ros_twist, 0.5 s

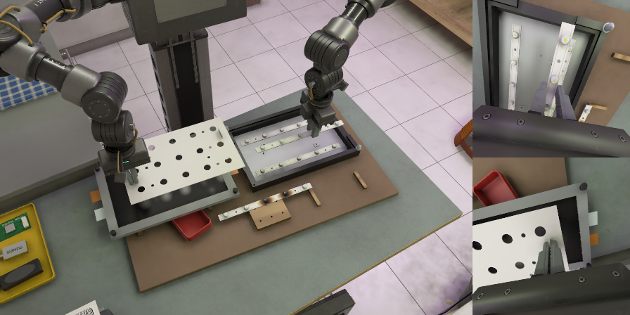R 516 -316 148, 0 0 -100, -2 -100 0, 1. L 530 210 106, 1 0 -100, 100 -2 1, 17. Base. Camera 1171 -296 1053, -55 22 -81, 39 92 -1

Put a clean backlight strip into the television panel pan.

right_twist: {linear: {x: 0.000, y: 0.000, z: 0.000}, angular: {x: 0.00, y: 0.00, z: 0.00}}
right_gripper: {position: 0.000}
left_twist: {linear: {x: -0.051, y: -0.014, z: -0.099}, angular: {x: 0.00, y: 0.00, z: 0.00}}
left_gripper: {position: 0.000}
cmd_vel: {linear: {x: 0.000, y: 0.000}, angular: {z: 0.000}}
